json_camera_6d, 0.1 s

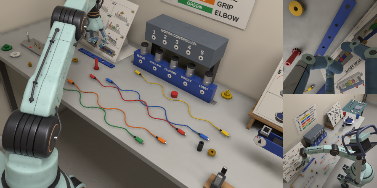R -234 -249 1301, -8 76 64, 63 -46 63, 38, tips 0 16 115, 28 16 145, -28 16 145. Base. Camera 729, 8 -77 -64
{"arm": {"position": [-0.234, -0.249, 1.301], "rotation": [-0.773, -0.450, 0.447, 0.630, -0.461, 0.625], "gripper": 0.038, "thumb": [0.000, 0.016, 0.115], "index": [0.028, 0.016, 0.145], "middle": [-0.028, 0.016, 0.145]}, "base": [0.000, 0.000, 0.000]}

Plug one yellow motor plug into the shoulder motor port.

{"arm": {"position": [-0.234, -0.249, 1.301], "rotation": [-0.773, -0.450, 0.447, 0.630, -0.461, 0.625], "gripper": 0.049, "thumb": [0.000, 0.027, 0.100], "index": [0.031, 0.018, 0.147], "middle": [-0.031, 0.018, 0.147]}, "base": [0.000, 0.000, 0.000]}
